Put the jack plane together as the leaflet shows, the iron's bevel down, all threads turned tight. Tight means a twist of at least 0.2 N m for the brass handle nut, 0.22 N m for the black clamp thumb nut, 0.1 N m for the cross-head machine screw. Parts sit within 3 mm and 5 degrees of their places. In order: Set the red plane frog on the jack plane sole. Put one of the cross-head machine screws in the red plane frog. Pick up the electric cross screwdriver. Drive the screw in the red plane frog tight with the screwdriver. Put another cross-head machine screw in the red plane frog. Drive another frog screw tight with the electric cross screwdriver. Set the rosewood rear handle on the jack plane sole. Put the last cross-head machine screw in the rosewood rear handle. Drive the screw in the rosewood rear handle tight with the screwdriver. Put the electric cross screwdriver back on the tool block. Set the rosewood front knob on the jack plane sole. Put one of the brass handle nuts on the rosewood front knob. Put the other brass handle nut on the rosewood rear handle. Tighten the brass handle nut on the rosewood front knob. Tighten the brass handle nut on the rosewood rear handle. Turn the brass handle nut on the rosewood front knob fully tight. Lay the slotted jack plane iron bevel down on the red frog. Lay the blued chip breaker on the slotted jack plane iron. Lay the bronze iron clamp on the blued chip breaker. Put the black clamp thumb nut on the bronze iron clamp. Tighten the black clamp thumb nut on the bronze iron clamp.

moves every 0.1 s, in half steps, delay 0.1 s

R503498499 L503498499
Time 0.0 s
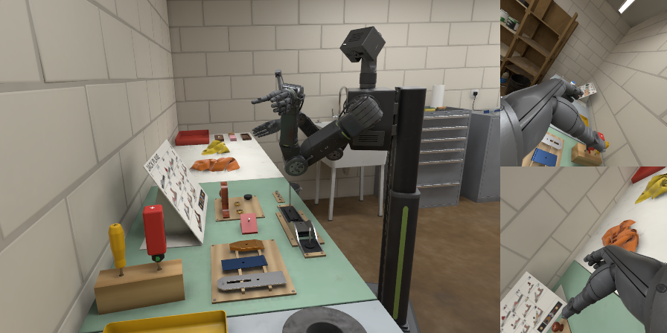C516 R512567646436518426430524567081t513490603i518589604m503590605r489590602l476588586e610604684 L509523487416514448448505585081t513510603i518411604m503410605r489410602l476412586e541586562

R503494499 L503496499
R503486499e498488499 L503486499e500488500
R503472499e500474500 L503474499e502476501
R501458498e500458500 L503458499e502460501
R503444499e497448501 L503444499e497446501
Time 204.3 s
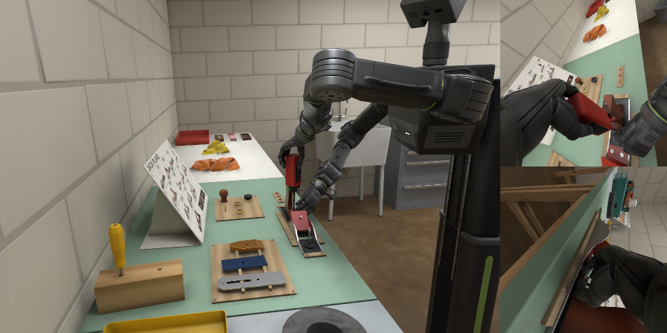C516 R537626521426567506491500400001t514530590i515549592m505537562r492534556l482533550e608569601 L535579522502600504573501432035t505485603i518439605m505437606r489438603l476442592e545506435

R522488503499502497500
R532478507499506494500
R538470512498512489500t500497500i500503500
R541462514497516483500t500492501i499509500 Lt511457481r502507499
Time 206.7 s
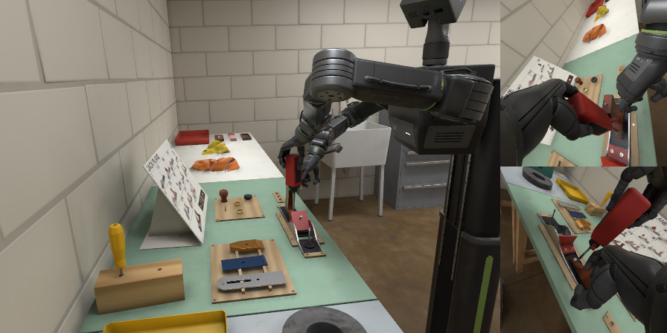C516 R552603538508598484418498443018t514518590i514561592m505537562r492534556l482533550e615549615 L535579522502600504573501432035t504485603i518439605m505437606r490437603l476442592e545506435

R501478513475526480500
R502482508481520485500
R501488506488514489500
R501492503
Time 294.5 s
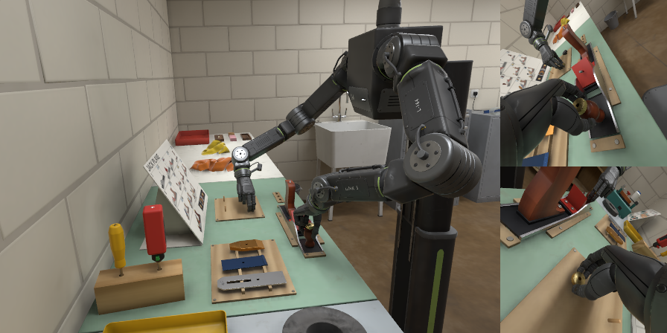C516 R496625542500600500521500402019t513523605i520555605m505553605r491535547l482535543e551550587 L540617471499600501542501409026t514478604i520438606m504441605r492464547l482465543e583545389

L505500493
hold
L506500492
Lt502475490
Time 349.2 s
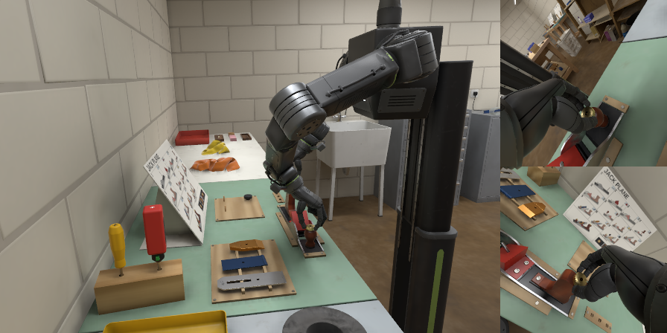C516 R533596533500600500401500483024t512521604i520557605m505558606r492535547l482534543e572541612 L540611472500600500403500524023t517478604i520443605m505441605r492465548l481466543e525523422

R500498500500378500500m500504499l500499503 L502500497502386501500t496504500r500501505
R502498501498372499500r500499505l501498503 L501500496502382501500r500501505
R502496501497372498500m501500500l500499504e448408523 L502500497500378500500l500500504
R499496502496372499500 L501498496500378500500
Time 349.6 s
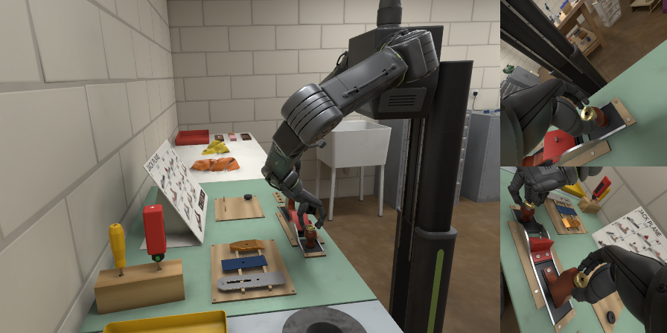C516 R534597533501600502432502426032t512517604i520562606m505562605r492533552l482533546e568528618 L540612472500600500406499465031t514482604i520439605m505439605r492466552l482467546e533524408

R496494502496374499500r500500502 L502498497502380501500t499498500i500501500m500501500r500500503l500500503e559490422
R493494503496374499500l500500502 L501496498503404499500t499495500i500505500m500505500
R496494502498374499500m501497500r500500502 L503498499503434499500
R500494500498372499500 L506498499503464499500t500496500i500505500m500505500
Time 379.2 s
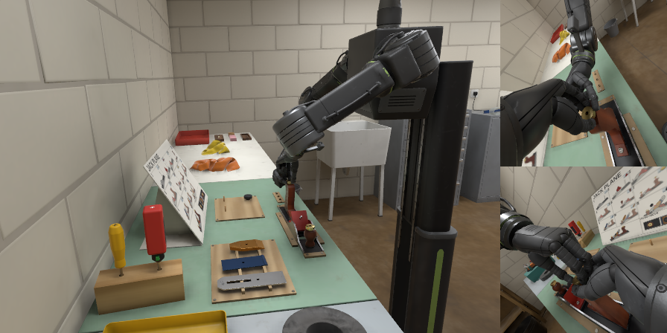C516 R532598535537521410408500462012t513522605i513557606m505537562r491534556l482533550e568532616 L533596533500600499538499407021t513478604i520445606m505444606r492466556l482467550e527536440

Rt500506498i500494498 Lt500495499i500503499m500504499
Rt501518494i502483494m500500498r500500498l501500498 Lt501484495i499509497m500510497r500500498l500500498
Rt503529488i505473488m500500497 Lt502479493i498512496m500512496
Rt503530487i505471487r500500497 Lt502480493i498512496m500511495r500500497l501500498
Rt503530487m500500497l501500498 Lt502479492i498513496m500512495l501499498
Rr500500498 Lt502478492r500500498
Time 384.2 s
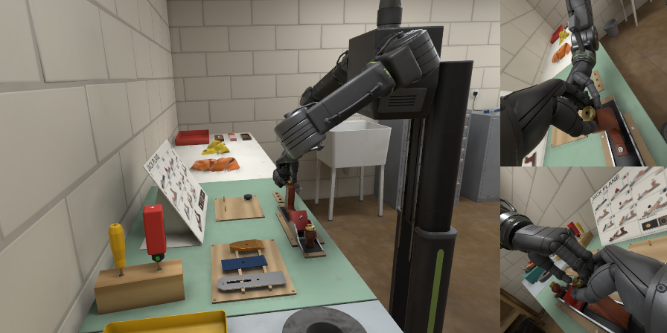C516 R532598535536521409407499463019t512517604i513562606m505537565r492534555l482533550e568533616 L533596533500600499538499408030t513483604i520439605m505441604r491467556l482467550e528537439

Rm500501501 Lm501494502
Rt500505500i500494500m500500499 Lt500495500i500505500m500503501
Rm500500498 Lm500504500
Ri500493500 Li500505500m500505500
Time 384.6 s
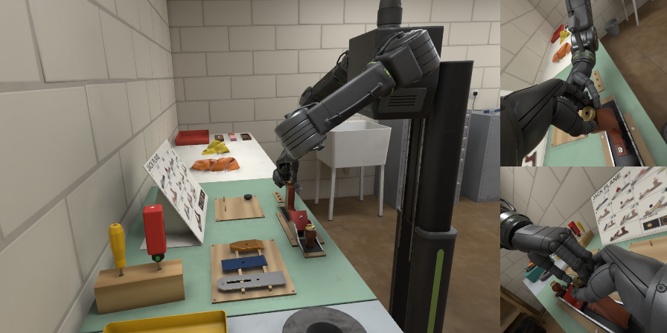C516 R532598535537521409407499462014t512520604i513558606m505537564r492534555l482533550e568533616 L533596533500600499538499408024t513479604i520442605m505443605r491467556l482467550e528538439

Rt500504500 Lt499496500i500505500m500505500
Rt501504499i501493498 Lt499501500i500505500m500499500
Rt502516495i503482494m500500498r500500498l500500498 Lt500496499i500503499m500502499
Rt503527490i505472488m500500497l501500498 Lt501484495i499507497m500508496r500499498l500500499
Rt503529488i505470486r500500497 Lt502478492i498510496m500512495r500500497l501500498
Rt503530488m500500497l501500498 Lt502480493
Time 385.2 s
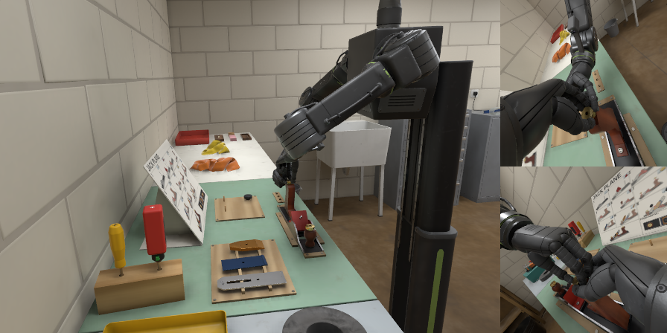C516 R532598534537521409407499462010t513523604i513554605m505537560r492534553l482533549e568533616 L533596533500600499538499407018t513476604i520446605m506445605r491466554l482467549e528538439

Ri505471486m500500497r500500498 Li498510497m499511496r500500498l501500498
R504500501500504500500r500500498l500500498 L501498498500504500500r500500498l501500498
R507500500500514500500m500500497r500500498l500500498 L499498497500514500500r500500498
R507500500498524499500 L499498497500524500500r500500498l500500498
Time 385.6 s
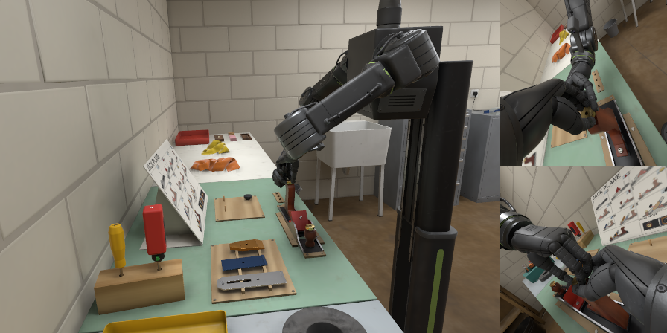C516 R532598535535521409407499464010t513523604i513554605m505537557r492534551l482533546e569533616 L533596534500600499536499407018t514476604i520446605m505445605r492466552l483467547e527537439

R510500500498530499500m500500498r500500498l500500498 L499498497500532500500t500478492i499511497m500512496r500500498l500500498
R510500500500534500500m500500498r500500498 L501498498500534500500t500475490i498513496m500513495r500500498
R510500500500534500500 L501498498501534498500t499472489i498514495m500514494r500499498l500499498e475456507
R510500500500536500500t504529487m500500498r499501499l500501499 L502498497501534498500t499472488r500499498
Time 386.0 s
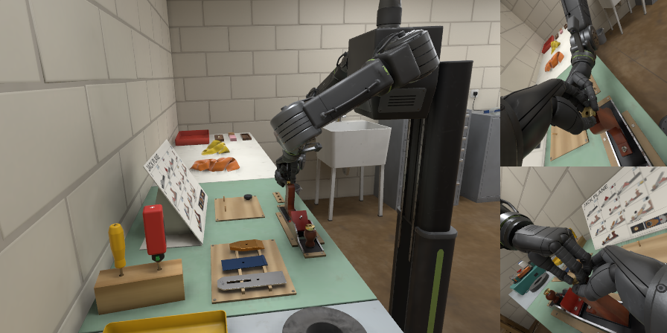C516 R532598535519521404402499481010t512524604i513555605m505538555r492533549l482533544e576534618 L533596533500600499519499402017t515476604i520446605m505446605r492466549l482467544e525532439

R508502498500534500500 L502498497500534500500t499476491i498512496m500511495
R509500497500536500500 L504498498500534500500t499475489i498513495m500512494r500499499l500499499
R509500497500536500500 L504498498500534500500t499473488i498515494m500513493
R509500497498536499500i505470486m500500499r500501499l500501499 L504498498500534500500m500513494
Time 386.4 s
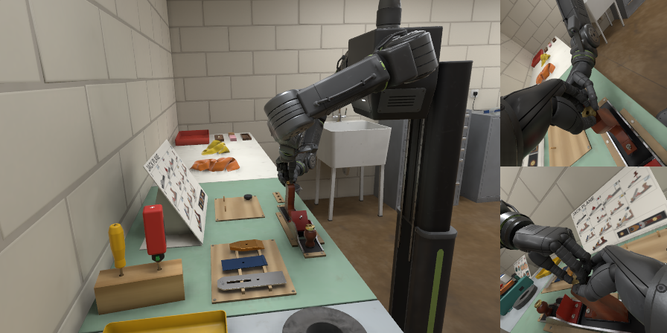C516 R532598535501521402400499499010t512524604i513555605m505538554r491534548l482534544e583536619 L532596533500600499501499400017t516476604i520446605m505446605r492465548l482465543e521525441

R508500496498536499500 L504498498500534500500t497473488i498515495r500499499
R508500496500530500500 L504498498500528500500e488468521
R506500492 L504498498500520500500
hold
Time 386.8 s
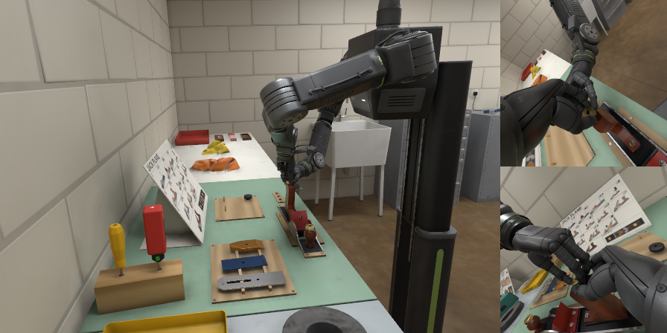C516 R533598536485521403401500516009t513524604i513554605m505538553r491535547l482535543e589538618 L533596534500600499485499401017t517476604i520446605m505447605r492464547l482465543e519520444

Lt495472488
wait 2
Rt503522492i504478491r500501500 Lt497479492i499511496m500509496
Rt501508498i501492498 Lt498493498i500504499m500503499
Rt500499500i500501500r500499500 Lt500501500i500499500m500499500
Rt500499500i500501500r500499500
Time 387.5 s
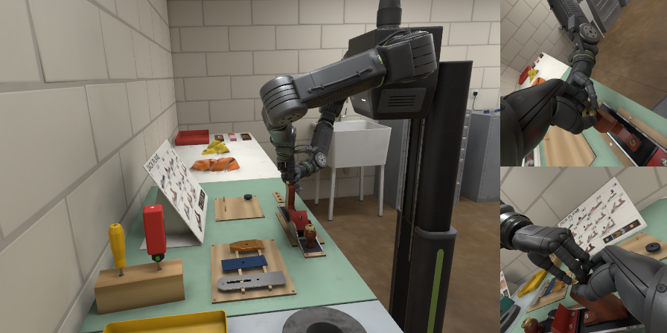C516 R533598535483521404401500517011t513523604i513555605m505538553r492535547l482535543e589539618 L532596534500600499484499401019t518477604i520445605m505447605r492464547l482465543e519519445

Rt500498500i500501500 Lt499502500i499498500m500498500
Rt500498500i500501500 Lt499502500i500498500m500498500
Rt500495500i500505500m500500502r500500501l500500501 Lt499505500i500494500m500494500r500501501l500500501
Rr500500503l501498502 Lt497504500i500495500m500494500r500502503l501502502
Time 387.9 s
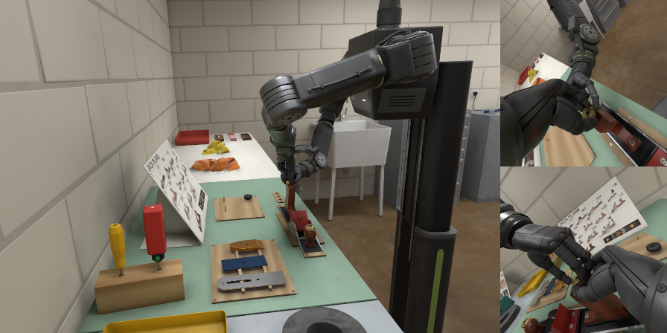C516 R533598535483521404401500517016t512520604i512558606m505538553r492535547l482535543e589539618 L533596533500600499483499401025t517480604i520442605m505443605r492464547l482465543e519519445

Rt500497501m500499507r500499503l500498504 Lt497503500i500497500r500501505l500502504
Rm500497508r500499505l500499503 Lt497501500m500499500r500501504l500501503
Rm500499509l500500502 Lt498500500l500500502
Rt500501500m500501509r500500503l500500501 Lt498500500r500500502l500500501
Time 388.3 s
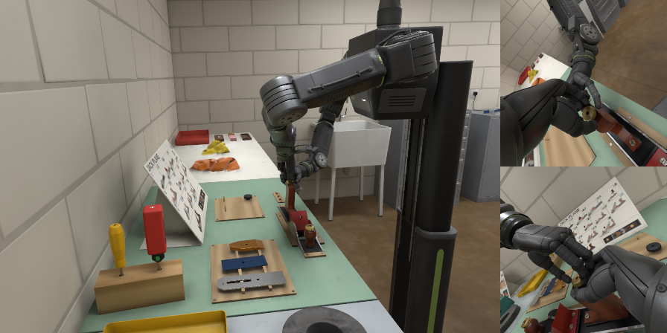C516 R533598535483521404401500517019t512517605i512562606m506535559r492533552l482533547e589539618 L533596534500600499483499401031t514483604i520439605m505439605r492466552l482467547e519519445

R501500496500498500500m499502508r500500503l500500501 L502498497500496500500r500500502l500500501
R497500493497484501500m499502507r500500502l500500501 L502500497500484500500m501499500l500500501
R495500494497470501500m499503507l501500501 L502500497500470500500r500500502l500500501
R493502493500456500500i500499500l501500502 L501500496500458500500r500500502l501500503
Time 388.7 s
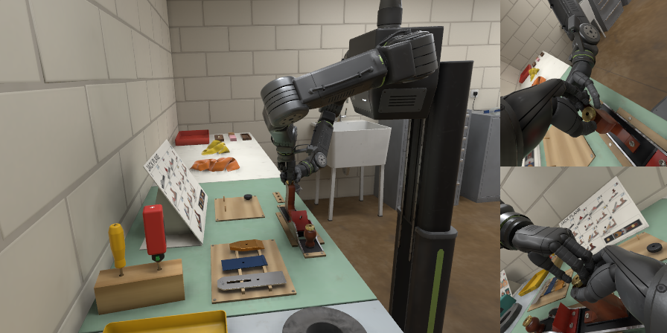C516 R533597535489520403401499511019t512517605i512562606m505535562r492533555l482533548e587538618 L533596534500600499490499401031t513483604i520439605m505440604r492466554l482467548e520521443

R492502494500450500500 L501500496500452500500m500498501
R492502494501448498500m500503505 L501500498502450501500
R490502493501448498500l500500501 L499500497502448501500
R491504492501448498500 L499500497502448501500m500497501
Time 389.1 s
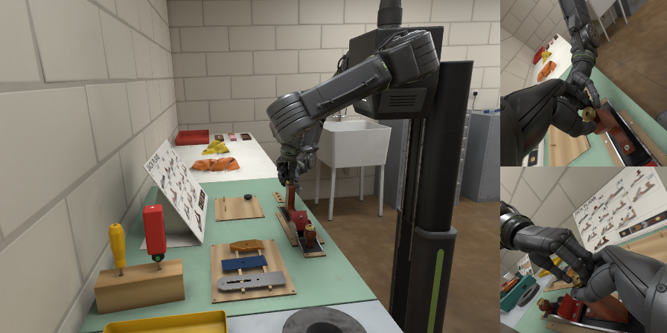C516 R533597535515521403401499485019t512517605i513561606m505536564r492534555l482533550e578535618 L533596534500600499516499401030t513483604i520439605m505441605r492466555l483467550e524531439

R493504493501450498500 L499500497500450500500
R496502495501462498500 L503500499500464500500
Rm499502502 Lm501495502
R501502498
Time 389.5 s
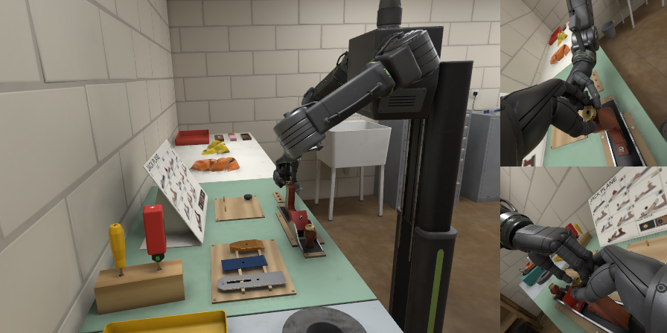C516 R532598535535521409407500464019t512517605i513561606m505538565r492534555l482533550e569533616 L533596533501600499538499407030t513483604i520439605m505441605r492466555l483467550e528538439

Lm501494502
Rm500500499
Rt500503500i500496500m500499498 Lt500498500i500503500m500501501
Rt500505500i500494500m500498498 Lt500496500i500505500m500505500
Rt500505500i500494500m500498498 Lt500496500i500505500m500506500
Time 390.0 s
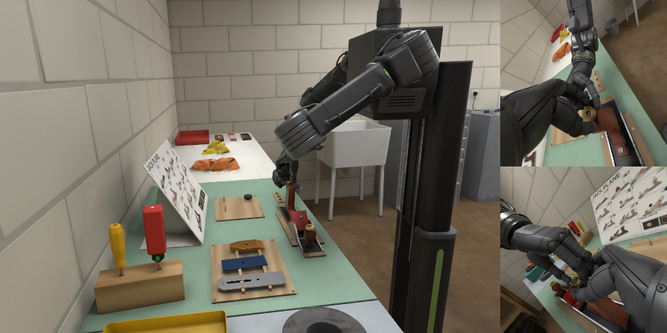C516 R532598535537521409407500462018t512519605i513559606m505538564r492534555l482533550e569533616 L533596533500600499538499408029t513482604i520440605m505441606r492466555l483467550e528538439

Rt500501500i500493500 Lt500496500i500505500m500506499
Ri500493500 Lt500496501i500505500m500501500
Rt501507498i501493498 Lt500501500i500506500
Rt502520494i503483493m500500497r500501498l500500498 Lt500495499i500503499m500504498
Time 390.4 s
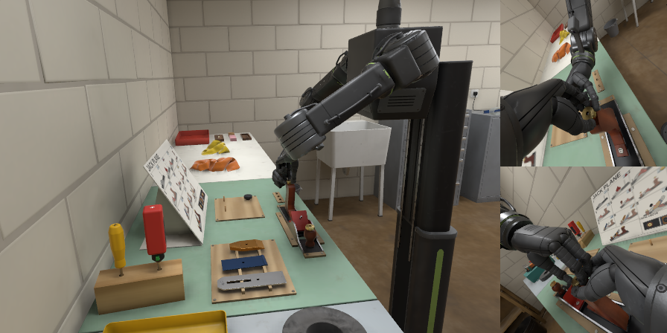C516 R532598535537521409407500462014t512519605i512554607m505537564r492534555l482533550e569533616 L533596534500600499538499408021t513479605i520445606m505445606r492466555l483467550e528538439

Rt503530489i505473487r500500497 Lt501483495i499508497m499510496r500500498l500500498
Rt504532487i506471485 Lt503472489i498513494m499515493
Rm500500497r500500498l501500498 Lt503470487i498515494m499515493r500500497
Rr500500498 L502498497i498516494m500516493l500500498
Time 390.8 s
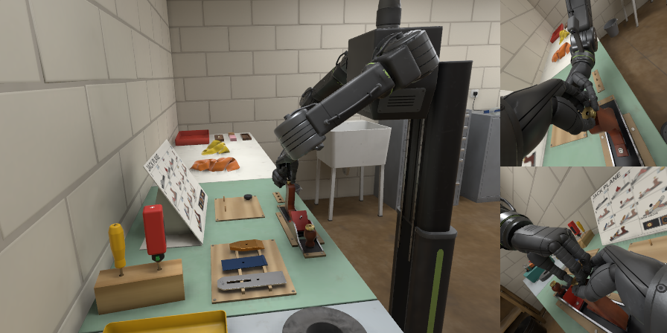C516 R532598535537521409407500462011t512522604i513553605m505539561r492534552l482533547e569533616 L533596533500600499538499408017t514476604i521446605m504447605r492466553l482467548e528538439

Rr500500498l501501498 Lr500500498
R507500497500502500500m500500497r500500498l500500498 L504498498502502501500r500500498l501500498
R508500498500510500500 L504498498502510501500r500500498l501500498
R510500500500520500500r500500498l500500498 L502498497500520500500
R511500498500528500500m500500498 L502498497500528500500t500479493i496511497m498513495r500500498l500500498
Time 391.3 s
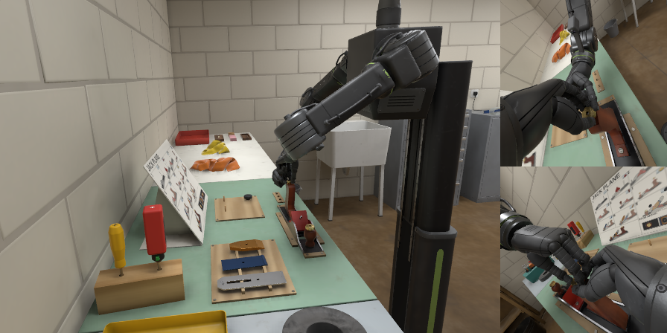C516 R532598535535521409406500465011t512522604i513553605m505540558r492534550l482533545e570533617 L533596533500600499536499407017t514477604i522448605m506446605r492466551l483467546e528537439

R511500498500532500500 L502498497500532500500t500478492r499500498l500500498e478460504
R511500498500534500500m500500498r500501499l500501499 L502498497500534500500t500475491i496512496m499514494
R511500495500534500500 L502498497500534500500t499478492i498512496m500512495r500499498l500499499
R511500495500534500500 L502498497500534500500t500475490i498513495m500513494r500499499l500499499
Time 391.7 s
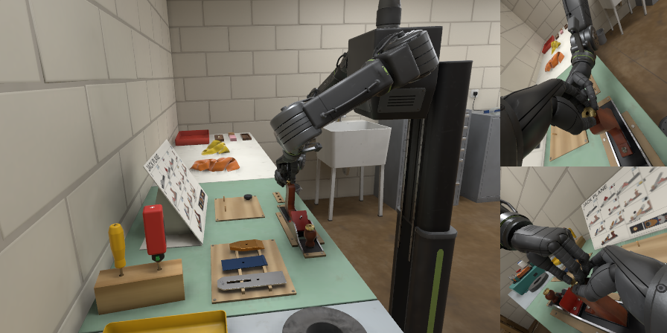C516 R532598535519521404402500481011t512523604i513553605m505540557r492534548l482534544e577535618 L533596534500600499519499402018t514477604i520447606m505447605r492467549l482467544e524531439

R509500494500534500500t504529488m500499498r499501499l500501499e540514501 L502498497500534500500
R510498492500536500500e539516500 L502498497500534500500t500473489i497514495m499513494r500499499l500499499
R510498490499536502500 L502498497500534500500t500471488i497515495m499513494
R509498487499536502500t503522492i504480491m500499499r500501500 L501498498500534500500t499470487
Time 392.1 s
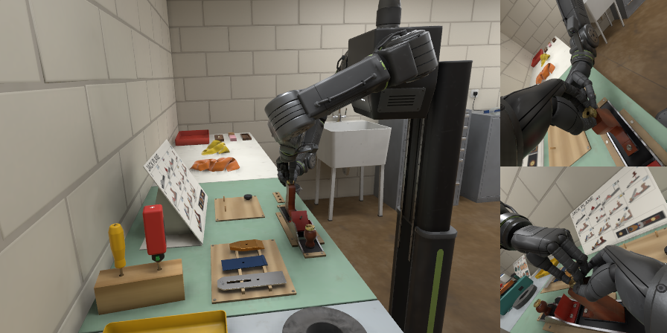C516 R532598536501521402400500499008t512525604i513551604m505539555r491535547l482535543e584536619 L533596533500600499501499400017t515478604i519447605m505448605r492465547l482465543e521525441

R509500487499532502500t503516495i502485494l500499501 L501498498500532500500i498515494r499499500
R506500487500524500500t503509498i501490497m500499500r500500502 L501498498500524500500
Rt503504500i501494499m500499502r500499503l501499502
Rm500499503r500499503l501499503 Lt496470487
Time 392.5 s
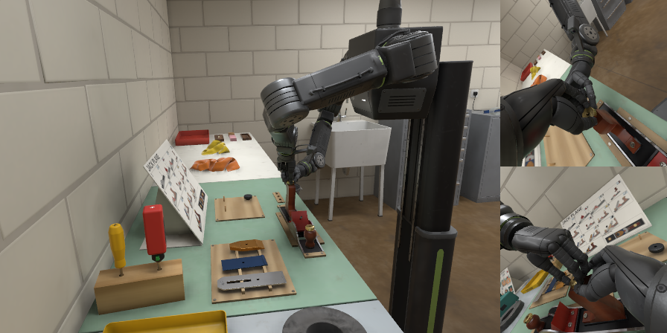C516 R533598536485521403401499515008t511525603i513553605m505538554r491535548l481534544e589538618 L533596533500600499485499401017t517478604i519448605m504449605r491464547l482465543e519519444

Ri501492498m500499503r500499503
Rm500499503
Rt502509498m500500502l500500501
R502498494t501505499i501496499m500501500 Lt496484495i500507497m500506497
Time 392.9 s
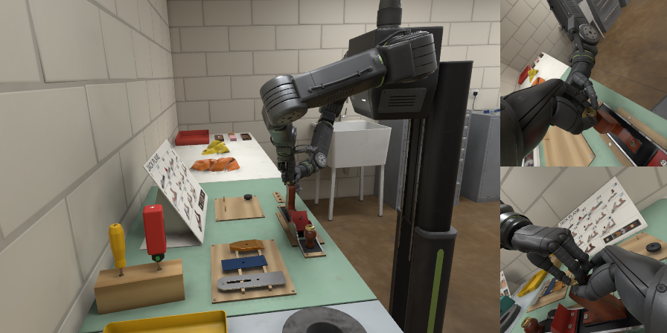C516 R533598535484521404401500517010t512522604i513553605m505537558r492534552l482534547e589539618 L533596533500600499484499401017t517477604i519447605m504449605r491464547l482465543e519519445

Rt500501500i500501500m500500499r500500499l500500499 L501496498t500501500i500501500m500501500
R501498496t500499500m500500499l500500499 Li500499500m500499500
Rt500498500i500501500m500500499 Lt500501500i499499500m500498500
Rt500498500i500502500 L501494498t499501500i499498500m500497500
Rt500498500i500503500 L503488499t499502500i500498500m500497500
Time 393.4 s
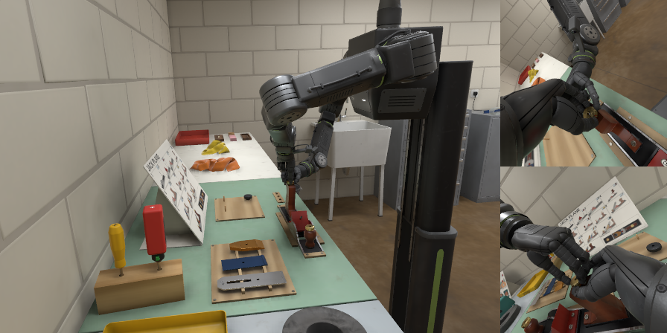C516 R533598535484521404401500517014t512519605i513555605m505537557r492534551l482534546e589539618 L533595533500600499484499401022t517480604i519444605m504446605r491464547l482465543e519519445

Rt501492500i500509500m500500502r500500502l500500501 L503474499t498506500i500493500m500492500r500500501l500500502
Rt501493500m500499503r500500503 L504458498t497504500i501494500m501493500r500502505l500501503
R503496499t501496500m500500504r500500504 L503446495500498500500t497502500i501496500l501502505
R503492502m500500504r500500502l500500501 L504442491501494498500t497499500r500501503l500502504e493462485
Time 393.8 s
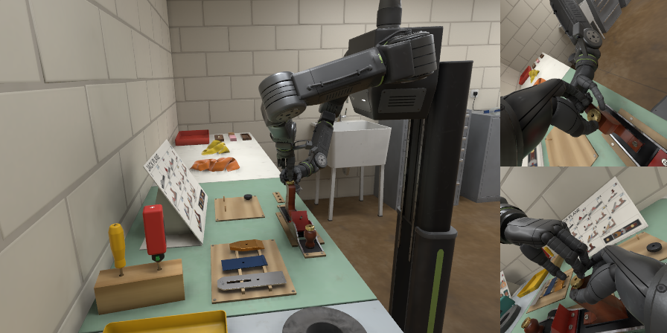C516 R533598535484521404401500517024t512513605i513564605m505536559r492534553l482534547e589539618 L533590533500600499484499401033t515484604i519438605m505439605r491466551l482466546e518516444

R504484505r500500502l500500501 L505450479501486496500t498499500r500500502l500500502e498476472
R505474511 L504464466501476496500r500500502l500500501e503492453
R504468512503498499500l501500501 L507478451502466494500l501500501
R502464511509492501500l501500501 L508490442503458492500r500500502
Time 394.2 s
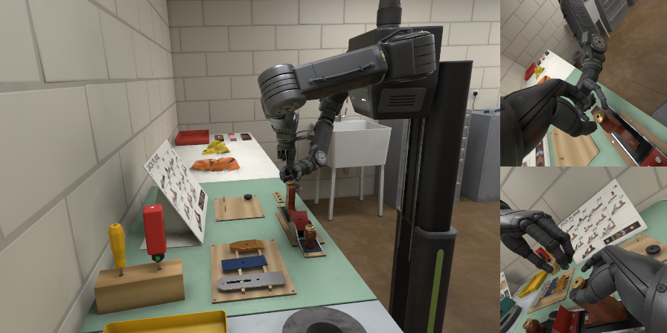C516 R533595537484521404401500517024t513513605i513564605m505537562r492534555l482533548e590536620 L533584529502600499494499400032t513483604i520438605m505439605r491466554l482467548e518513438

R500464507516486501500l500500501 L509494438503454492500r500500502l500500501
R498468503524476504500l500500501 L508498435501452491500l500500501
R496470499531470504500l500500501 L507498434501450491500l500500501
R495474497534468504500 L509498434501450491500
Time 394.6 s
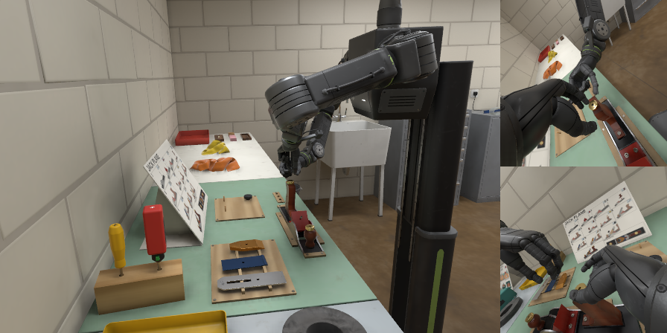C516 R533590538494532405400497506024t513513605i513564605m505537562r492534555l482533549e589529623 L534583520507600502520500402032t513483604i520438605m505439605r491466555l482467550e523520424

R493474495537466503500 L509500434503452492500
R495474494537466503500 L509500434504452491500
R493474493538464504500 L510504432504452491500
R493474493538464504500 L510508432507452490500
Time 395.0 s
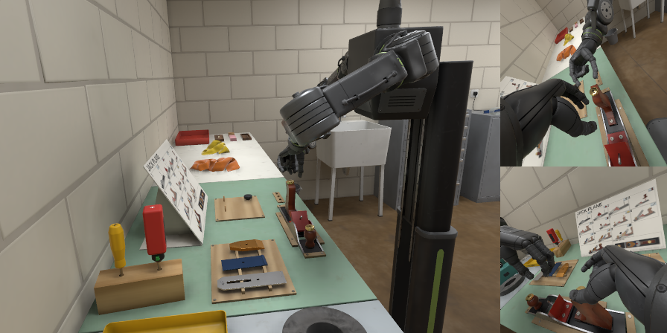C516 R532587537510550414401496486024t513514605i513564605m505537562r492534555l482533549e586522626 L535583509511599506546500411032t513483604i520438605m505439605r491466555l482467550e531526412

R494476491537466506500 L510512432508452491500e563524429
R494476491536466508500 L509516431510452492500
R497480491535466509500 L510520429511454491500
R497484491534464511500 L512522430513454492500
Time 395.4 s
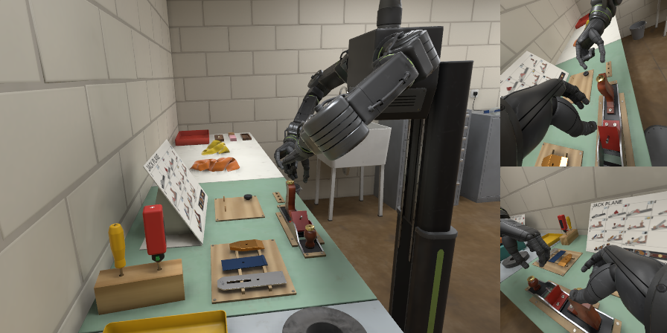C516 R532584536523566429406497467024t513514605i513564605m505537562r492534555l482533549e576513626 L537585499513598514568502426032t513483604i520438605m505439605r491466555l482467550e542530401

R498488492533464513500 L512524430513454492500
R501492491532462517500 L512524430513454492500
R502496489531462519500 L512524430513454492500
R504498488530460520500 L512524430513454492500
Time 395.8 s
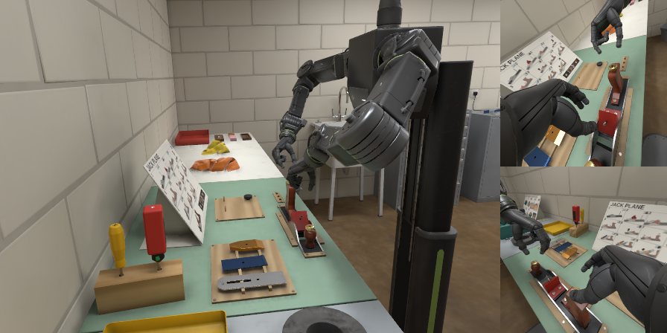C516 R532583536529579446414497449024t513514605i513564605m505537562r492534555l482533549e564503624 L538589488513596525584503446032t513483604i520438605m505439605r491466555l482467550e556532391

R505498486528460519500 L512524430513452492500
R505498486528460519500 L510522432513452492500
R506498487526462518500 L511522435513456492500
R505500489525466517500 L511520442512460494500
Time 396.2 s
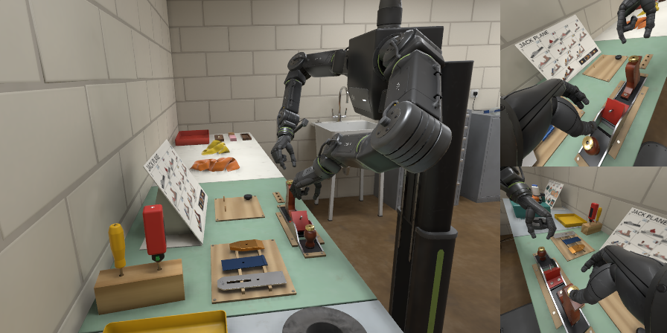C516 R532583534529589466428497431024t513514605i513564605m505537562r492534555l482533549e554496618 L539592478510593535595502470032t513483604i520438605m505439605r491466555l482467550e568530384

R507500490520472514500 L510516454511466495500
R506500492515480510500 L507512466508476496500e523486487
R505500496508486506500 L505508479504484498500
L504504488
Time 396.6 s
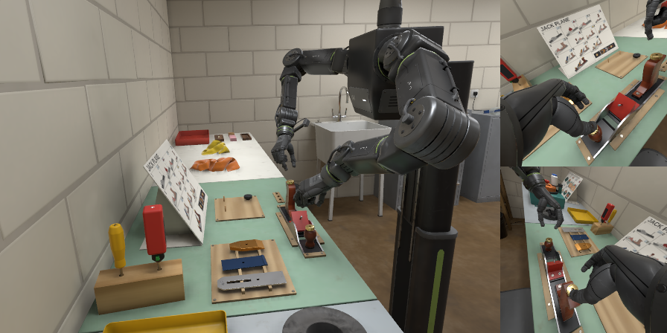C516 R533583533527594478437500422024t513514605i513564605m505537562r492534555l482533549e550493615 L540595472506591541599500485032t513483604i520438605m505439605r491466555l482467550e573528381

hold
hold
hold
hold
hold
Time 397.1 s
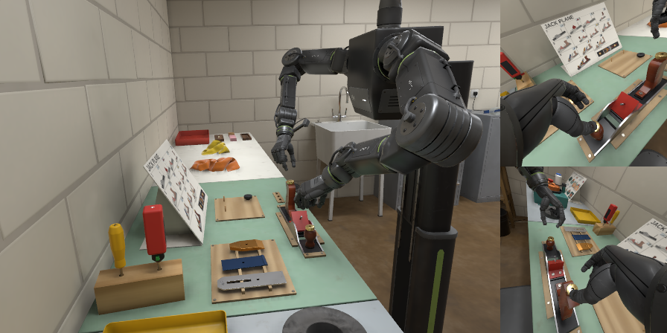C516 R532583533527594479439500421024t513514605i513564605m505537562r492534555l482533549e549493615 L540595471506591541599500486032t513483604i520438605m505439605r491466555l482467550e573528380

hold
R502498501 L501498503
hold
L502500504
hold
L502500501
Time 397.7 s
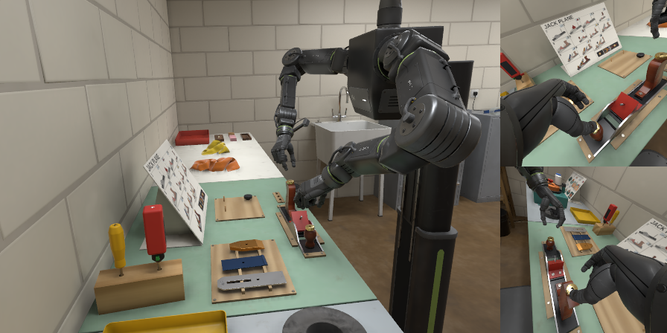C516 R532583534527594479439500421024t513514605i513564605m505537562r492534555l482533549e549493615 L540595471506591541599500486032t513483604i520438605m505439605r491466555l482467550e573528381

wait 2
Lt500501500i500499500
Lt500506501i499492501m499508495
Lt499516501i496482501m499521481
Lt500523499i495477499m500522468
Lt500521498i495481497m501516465
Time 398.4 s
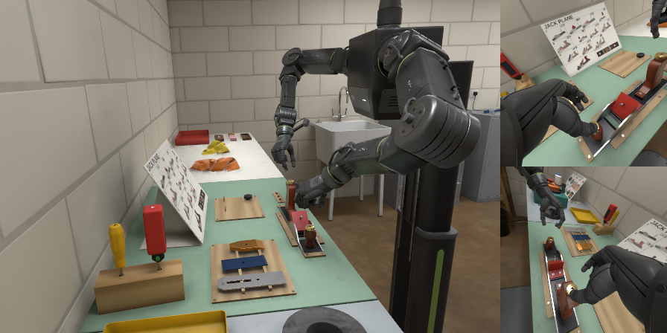C516 R532583534527594479439500421024t513514605i513564605m505537562r492534555l482533549e549493615 L540595471506591541599500486041t512493606i518426607m504454594r491466555l482467550e573528381

Li496489497m501506478
Lm500501490
Lm500500496
Lt500501500m500500497
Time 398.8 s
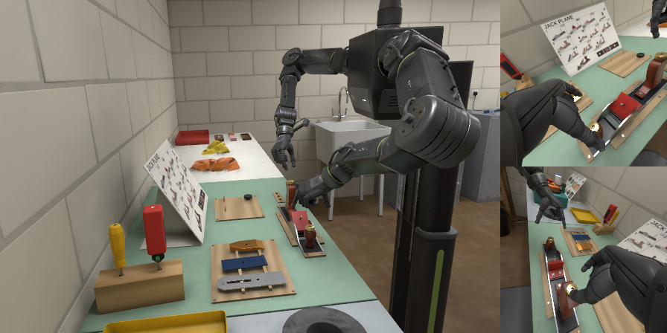C516 R532583534527594479439500421024t513514605i513564605m505537562r492534555l482533549e549493615 L540595471506591541599500486060t512510603i513410604m505463564r491466555l482467550e573528381

Ri500501500m500500501
Rt500495501i501508501m500501510
Rt500486501i504516501m499511529
Rt500479499i505519500m499537540
Rt500481498i505517498m500549532
